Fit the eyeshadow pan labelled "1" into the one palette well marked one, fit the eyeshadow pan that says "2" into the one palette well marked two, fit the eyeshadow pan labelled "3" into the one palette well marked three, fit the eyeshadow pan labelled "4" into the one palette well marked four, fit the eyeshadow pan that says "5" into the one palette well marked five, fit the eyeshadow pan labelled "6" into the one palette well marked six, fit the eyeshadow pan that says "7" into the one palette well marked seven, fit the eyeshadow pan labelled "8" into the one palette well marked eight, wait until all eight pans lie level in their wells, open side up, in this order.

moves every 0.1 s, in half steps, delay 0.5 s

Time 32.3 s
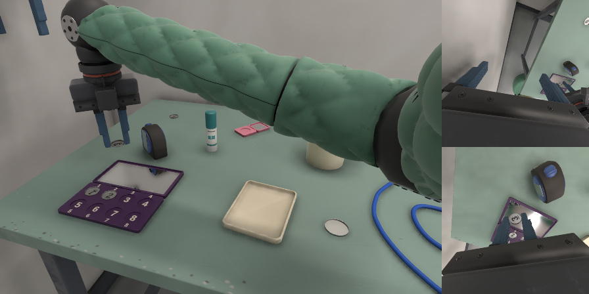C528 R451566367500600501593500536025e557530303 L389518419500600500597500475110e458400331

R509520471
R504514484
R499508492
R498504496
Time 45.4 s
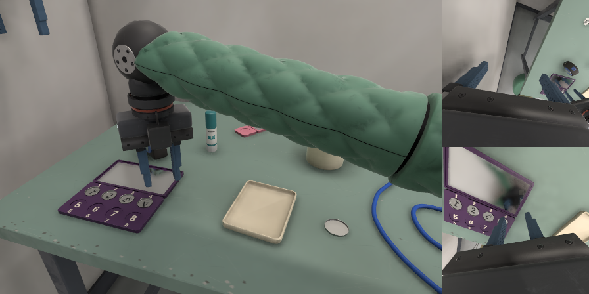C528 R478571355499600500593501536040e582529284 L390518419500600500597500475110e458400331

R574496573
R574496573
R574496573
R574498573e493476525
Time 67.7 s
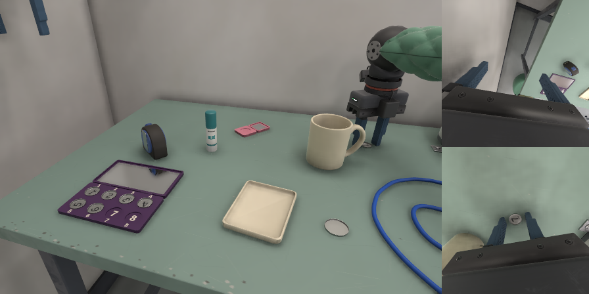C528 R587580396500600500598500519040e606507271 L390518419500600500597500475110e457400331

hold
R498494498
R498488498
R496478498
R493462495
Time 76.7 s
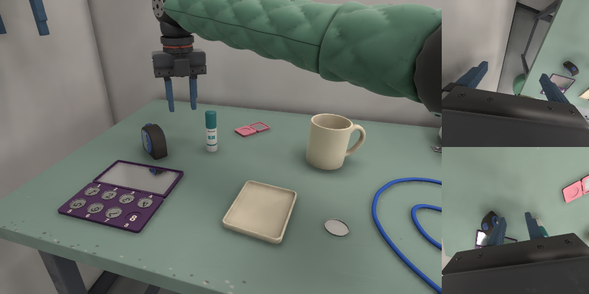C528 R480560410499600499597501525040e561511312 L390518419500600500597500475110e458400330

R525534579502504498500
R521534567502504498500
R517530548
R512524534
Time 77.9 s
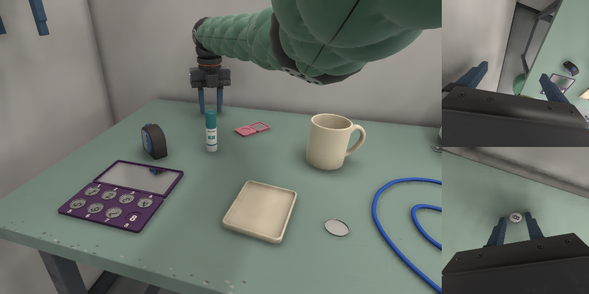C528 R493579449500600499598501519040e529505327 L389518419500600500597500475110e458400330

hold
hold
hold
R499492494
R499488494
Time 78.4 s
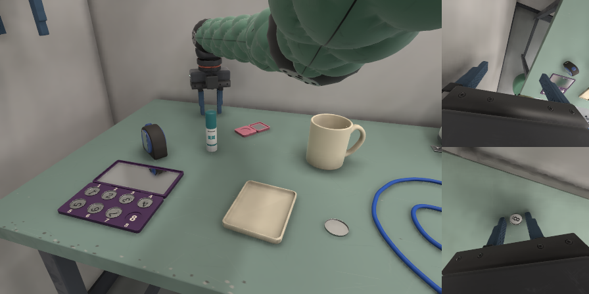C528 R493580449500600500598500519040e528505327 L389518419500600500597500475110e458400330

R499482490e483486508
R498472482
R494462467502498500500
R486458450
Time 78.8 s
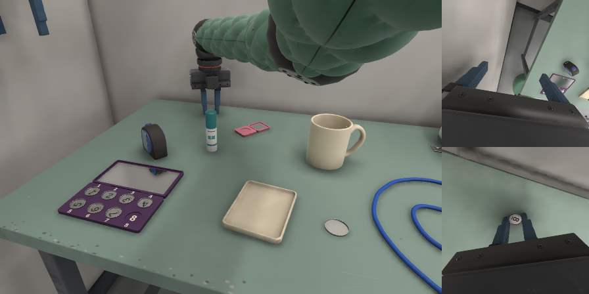C528 R493579449500600499598500519025e529505327 L389518419500600500597500475110e458400330

R484456430500496500500
R479456415
R477456403498496500500
R472458396498496502500e554514468
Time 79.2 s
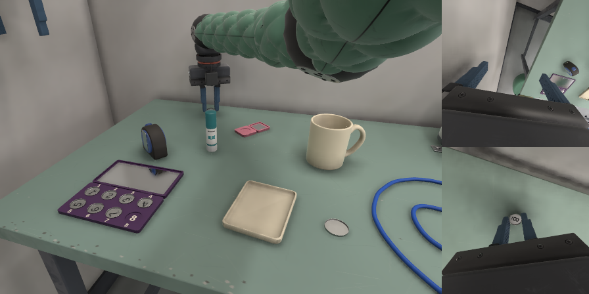C528 R492575445500600500598500520025e536505326 L389518419500600500597500475110e458400330

R470462392498494502500
R472464392
R471470388498496500500
R471474388498494500500
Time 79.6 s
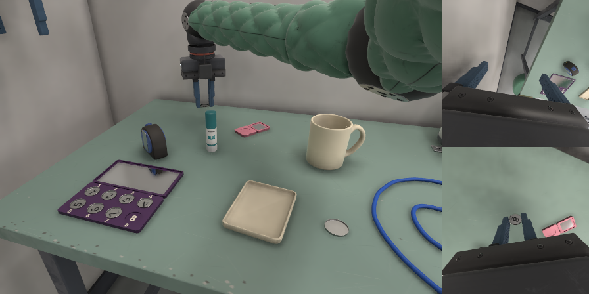C528 R488566429501600501598499522025e552508318 L389518419500600500597500475110e458400330

R470484390498494500500e531518471
R470492390498496500500e529518471
R469502388498496502500e524526468
R471512388498494502500e520530466
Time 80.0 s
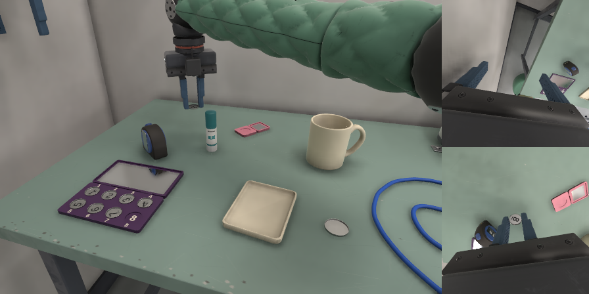C528 R483559406500600501597500525025e565512309 L390518419500600500597500475110e458400330

R470520390498494500500
R470528390498496500500
R468532390498496500500
R472536392498496500500
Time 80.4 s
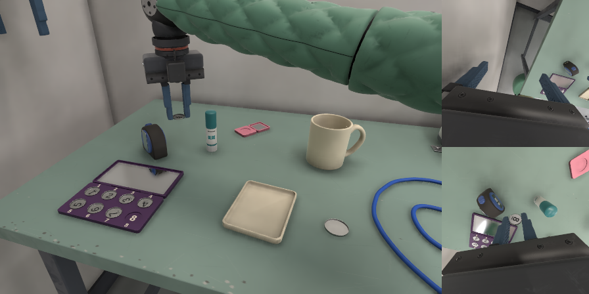C528 R477557383500600501596500529025e573516302 L390518419500600500597500475110e458400330

R473538400498496500500
R476536413498496500500e505528472
R478536425500496500500
R484530444500496500500
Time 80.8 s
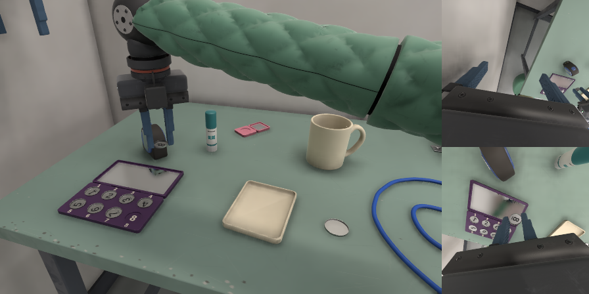C528 R471563359500600501595500532025e577523294 L390518419500600500597500475110e458400331

R488526460
R493518477
R495512489
R496506496
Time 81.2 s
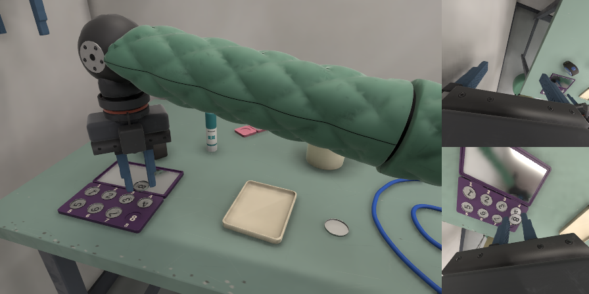C528 R466571341500600501594500535025e579529287 L390518419500600500597500475110e458400331

hold
R498498498
R498498498
hold
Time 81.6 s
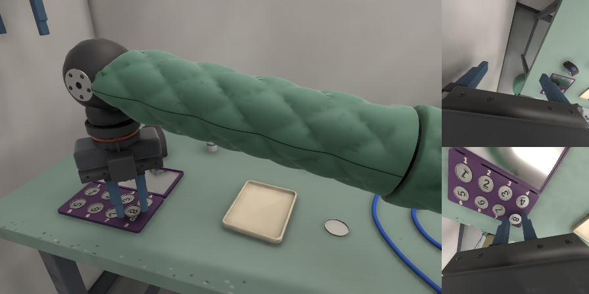C528 R465576335500600500593500536025e579532284 L390518419500600500597500475110e458400331

hold
R496502500
R496506500
R498506500
R498502500
hold
R498498498
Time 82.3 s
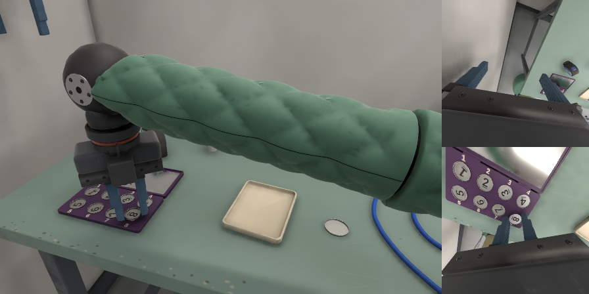C528 R465577335500600500593500536025e579533284 L390518419500600500597500475110e458400331

R498498498
hold
R498498500500500500506
hold
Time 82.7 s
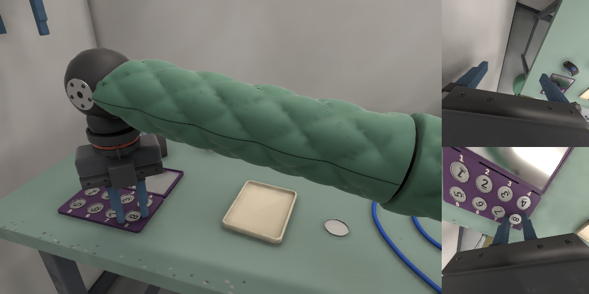C528 R465578335500600500593500536025e579533284 L390518419500600500597500475110e458400331

hold
hold
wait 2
R498492498
R496484498
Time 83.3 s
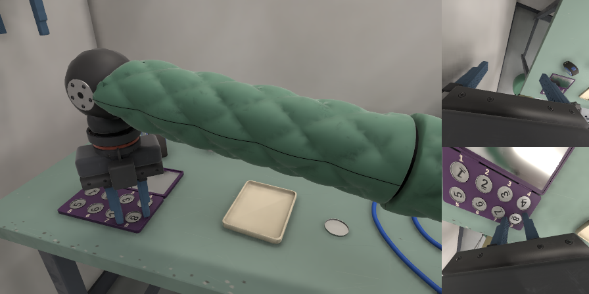C528 R465578335500600500593500536031e579533284 L390518419500600500597500475110e458400331

R496470496
R497456492
R496438485
R493428477e504472521
R491422471e512444536
R491426469e516434538
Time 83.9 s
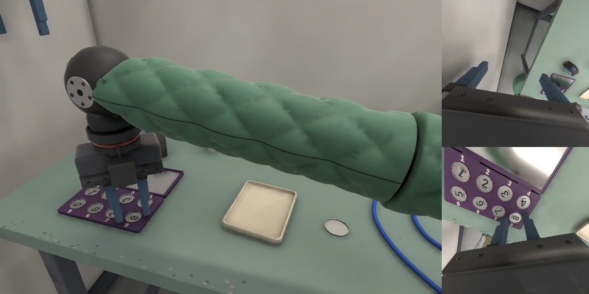C528 R465576335500600500593500536031e579532285 L390518419500600500597500475110e458400331

R493440471e512440532
R493454475e511442527
R494474483e508462517
R495482491
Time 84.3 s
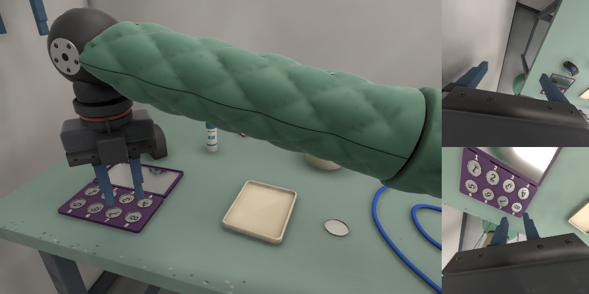C528 R464563331500600500593500536031e580525289 L390518419500600500597500475110e458400331

R497492494
hold
hold
hold
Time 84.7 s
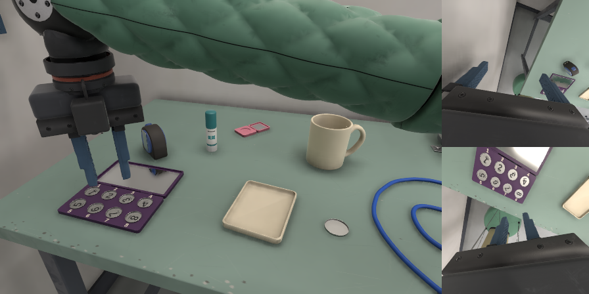C528 R463552326500600501593500536031e583514295 L390518419500600500597500475110e458400331

hold
hold
hold
hold
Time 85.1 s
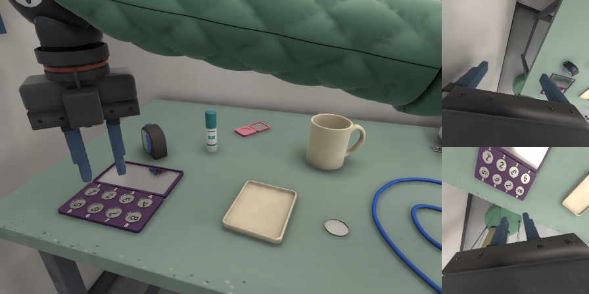C528 R463550325500600500593500536031e583513295 L390518419500600500597500475110e458400331

hold
hold
hold
hold
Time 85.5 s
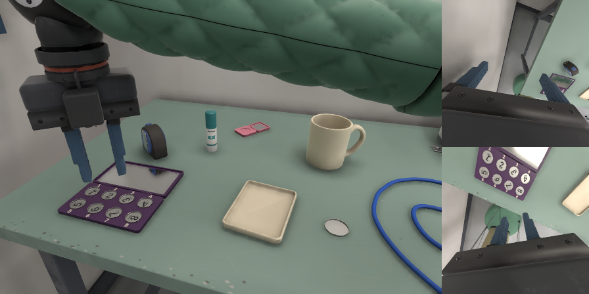C528 R463550325500600500593500536031e583513295 L390518419500600500597500475110e458400331

hold
hold
hold
hold
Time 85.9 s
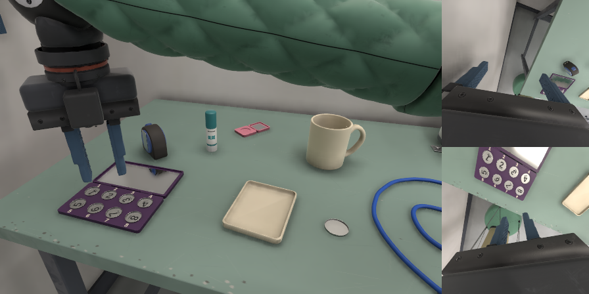C528 R463550325500600500593500536031e583513295 L390518419500600500597500475110e458400331

hold
hold
hold
hold
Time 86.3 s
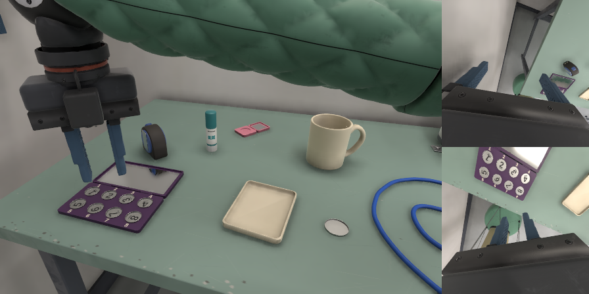C528 R463550325500600500593500536031e583513295 L390518419500600500597500475110e458400331

hold
hold
hold
hold
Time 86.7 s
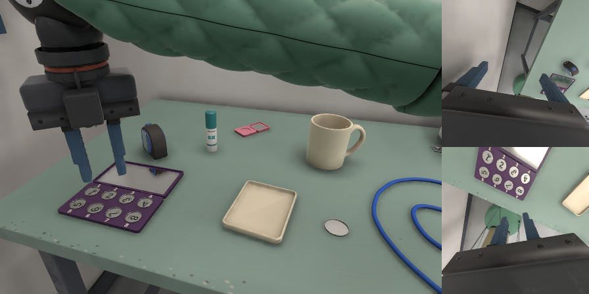C528 R463550325500600500593500536031e583513295 L390518419500600500597500475110e458400331

hold
hold
hold
hold
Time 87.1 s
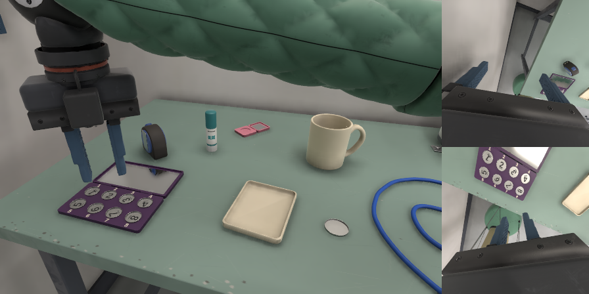C528 R463550325500600500593500536031e583513295 L390518419500600500597500475110e458400331

hold
hold
hold
hold
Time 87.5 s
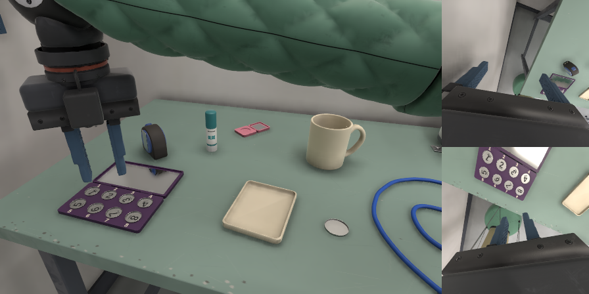C528 R463550325500600500593500536031e583513295 L390518419500600500597500475110e458400331

done
